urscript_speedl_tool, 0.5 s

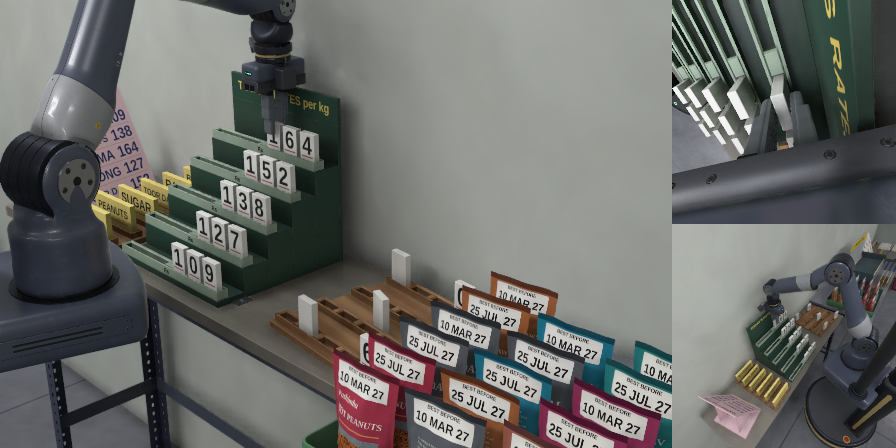R -121 516 1798, -1 100 0, 74 0 67, 16. Base. Camera 762, -1 37 93, 100 2 0

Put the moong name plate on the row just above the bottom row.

speedl(in_tool([0.001, 0.000, -0.016, 0.00, 0.00, 0.00]), a=5)
rq_move(193)
set_base([0.000, 0.000, 0.000])
